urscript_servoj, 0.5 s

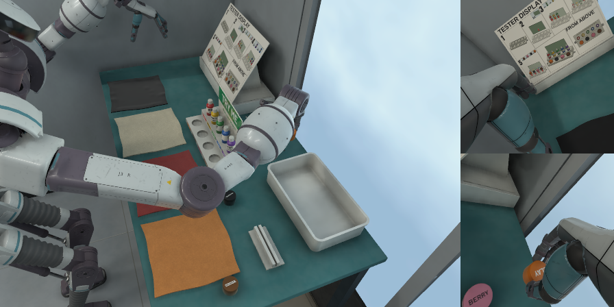R joints 99 24 -61 64 69 -62 -13, 968 -79 100, 4 -4 -100, 71 70 0, 37, tips 21 28 153, 30 85 155, 6 86 155. L joints 30 62 29 116 66 -91 11, 584 572 239, 0 0 -100, -100 0 0, 119, tips 21 13 152, 30 -130 154, 6 -130 154. Torso joints 409. Base. Camera 347 -915 968, 29 65 -70, 93 -37 4
servoj([1.7273, 0.4171, -1.0596, 1.1136, 1.1970, -1.0871, -0.2342]) # right
rq_move(175) # right
set_thumb([0.021, 0.028, 0.153]) # right
set_index([0.030, 0.085, 0.155]) # right
set_middle([0.006, 0.086, 0.155]) # right
servoj([0.5225, 1.0893, 0.5117, 2.0260, 1.1498, -1.5817, 0.1872]) # left
rq_move(0) # left
set_thumb([0.021, 0.013, 0.152]) # left
set_index([0.030, -0.130, 0.154]) # left
set_middle([0.006, -0.130, 0.154]) # left
set_torso([0.409])
set_base([0.000, 0.000, 0.0000])

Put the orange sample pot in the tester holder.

servoj([1.7740, 0.4203, -1.0450, 1.2342, 1.3026, -1.2038, -0.3206]) # right
rq_move(207) # right
set_thumb([0.022, 0.043, 0.150]) # right
set_index([0.030, 0.077, 0.153]) # right
set_middle([0.006, 0.081, 0.153]) # right
set_base([0.000, 0.000, 0.0001])
